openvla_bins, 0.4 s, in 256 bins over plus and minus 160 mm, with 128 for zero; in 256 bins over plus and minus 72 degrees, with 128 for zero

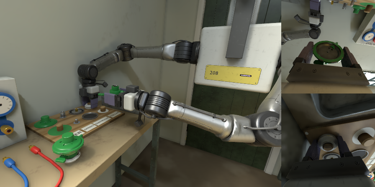R -270 58 747, -4 96 26, 87 16 -47, 52. L -95 7 534, -87 -16 47, -49 21 -84, 78. Base. Camera 294, 4 -96 -27

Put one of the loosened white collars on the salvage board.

128 130 129 128 128 128 174 128 128 128 128 128 128 185 128 128 128
